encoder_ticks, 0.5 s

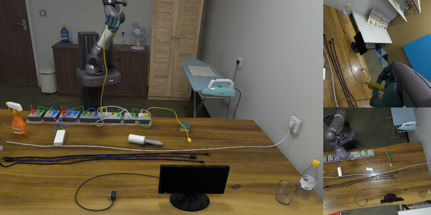R joints -59 28 -104 65 -136 -81 141, 529 -33 1418, 3 -24 -97, 99 10 0, 2, tips 19 34 107, 19 57 109, 7 45 63, -10 43 56, -22 42 51. Torso joints 735. Base. Camera 1828 -489 1647, -77 48 -43, 50 87 7
1371,2372,861,2793,498,1130,3652,2,19,34,107,19,57,109,7,45,63,-10,43,56,-22,42,51,735,0,0,2048

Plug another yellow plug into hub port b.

1615,2257,1102,2777,577,1059,3284,0,22,57,92,23,35,91,7,45,63,-11,43,56,-22,42,51,735,0,0,2048
